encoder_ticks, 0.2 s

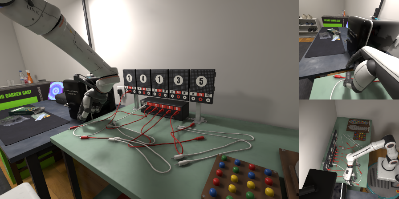R joints -16 15 113 -105 -66 130, 462 312 818, -43 26 -87, 51 86 1, 8, tips 24 47 154, 30 91 178, 9 62 105, -14 57 94, -30 55 84. Torso joints 328. Base. Camera 125 -385 1097, 77 58 -28, 59 -81 -6
1864,2217,3331,855,1299,3523,8,24,47,154,30,91,178,9,62,105,-14,57,94,-30,55,84,328,0,0,2048

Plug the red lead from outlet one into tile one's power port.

1866,2217,3333,857,1297,3519,9,24,47,154,25,99,173,9,61,105,-14,57,94,-30,56,85,328,0,0,2048
